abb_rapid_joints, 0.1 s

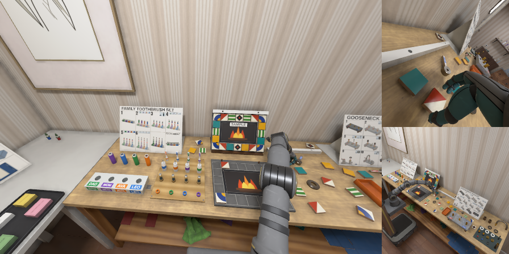R joints 18 55 -17 52 -22 56 70, 566 -344 32, 0 -1 -100, 7 -100 1, 53, tips 12 6 105, 18 72 105, 3 72 105. Torso joints 364. Base. Camera 29 164 616, 83 6 -55, 7 -100 0
MoveAbsJ [17.8,55.1,-17.3,51.8,-21.9,56.2,69.9], vmax, fine, tool0;
g_MoveTo 53.1;
Set_thumb [12.5,6.0,104.7];
Set_index [17.9,71.8,105.5];
Set_middle [3.1,71.5,105.2];
Set_torso [363.8];
Set_base [0.0,0.0,0.0];

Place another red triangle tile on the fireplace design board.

MoveAbsJ [17.6,56.1,-17.6,52.9,-22.0,54.5,71.0], vmax, fine, tool0;
Set_thumb [12.5,6.1,104.7];
Set_index [17.9,72.0,105.4];
Set_middle [3.1,71.7,105.2];
